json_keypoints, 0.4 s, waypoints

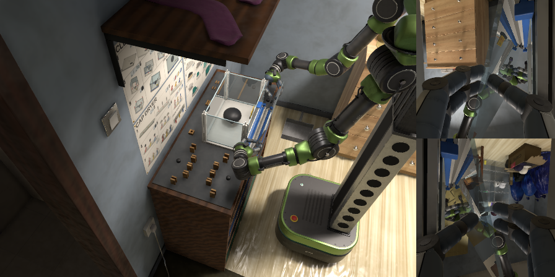R 464 -189 928, -33 87 -37, -91 -40 -12, 18, tips 0 -18 145, 12 17 147, -12 17 147. L 463 177 924, -35 -87 -36, 91 -41 11, 1, tips 0 10 144, 12 -8 146, -12 -8 146. Base. Camera 327 1165 2105, 24 -60 -76, -93 -36 0
{"right": {"points": [503.9, -293.2, 971.6, 481.3, -181.4, 929.8, 447.1, -196.2, 925.4], "thumb": [0.0, -17.7, 145.2], "index": [11.5, 17.1, 147.0], "middle": [-11.5, 17.0, 146.7]}, "left": {"points": [504.1, 281.4, 967.6, 472.1, 173.1, 925.6, 453.2, 181.6, 923.3], "thumb": [0.0, 9.7, 144.4], "index": [11.5, -8.2, 146.1], "middle": [-11.5, -8.1, 146.3]}, "base": [0.0, 0.0, 0.000]}

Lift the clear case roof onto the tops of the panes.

{"right": {"points": [501.4, -283.4, 967.6, 477.8, -171.8, 925.7, 443.4, -187.1, 921.5], "thumb": [0.0, -18.7, 145.2], "index": [11.5, 17.6, 147.0], "middle": [-11.5, 17.4, 146.7]}, "left": {"points": [504.8, 282.0, 967.4, 472.6, 174.0, 925.1, 454.4, 182.0, 923.1], "thumb": [0.0, -9.6, 135.2], "index": [11.5, 11.4, 136.1], "middle": [-11.5, 12.6, 135.4]}, "base": [0.0, -0.5, 0.000]}
